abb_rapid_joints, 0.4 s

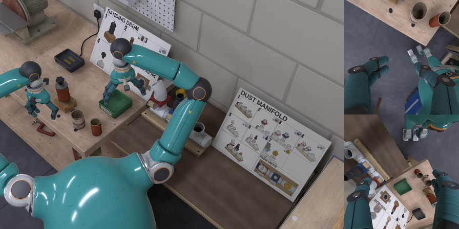R joints 9 142 65 99 -33 107 149, 317 -193 338, 0 0 -100, 0 100 0, 126, tips 0 -75 146, 12 74 147, -12 74 147. L joints 144 67 -78 108 -56 99 -48, 405 113 235, 1 0 -100, -56 -83 0, 55, tips 0 37 146, 12 -35 146, -12 -36 147. Torso joints 385. Base. Camera -721 13 1478, 60 -23 -76, -32 -95 4
T_ROB_R: MoveAbsJ [9.3,141.8,64.7,99.2,-33.5,107.2,148.9], vmax, fine, tool0;
T_ROB_R: g_MoveTo 126.1;
T_ROB_R: Set_thumb [0.0,-74.9,145.6];
T_ROB_R: Set_index [11.5,73.6,146.7];
T_ROB_R: Set_middle [-11.5,73.6,146.7];
T_ROB_L: MoveAbsJ [143.7,66.6,-77.8,108.1,-55.5,99.3,-48.0], vmax, fine, tool0;
T_ROB_L: g_MoveTo 55.3;
T_ROB_L: Set_thumb [0.0,36.8,145.6];
T_ROB_L: Set_index [11.5,-35.4,146.3];
T_ROB_L: Set_middle [-11.5,-35.7,146.5];
Set_torso [385.3];
Set_base [0.0,0.0,0.0];

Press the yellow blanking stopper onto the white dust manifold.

T_ROB_R: MoveAbsJ [9.3,141.9,64.7,99.2,-33.5,107.1,148.9], vmax, fine, tool0;
T_ROB_L: MoveAbsJ [143.7,66.6,-77.8,108.1,-55.5,99.4,-48.1], vmax, fine, tool0;
T_ROB_L: g_MoveTo 55.7;
T_ROB_L: Set_thumb [0.0,36.4,145.6];
T_ROB_L: Set_index [11.5,-35.7,146.3];
T_ROB_L: Set_middle [-11.5,-36.0,146.5];
Set_base [-1.0,0.0,0.7];
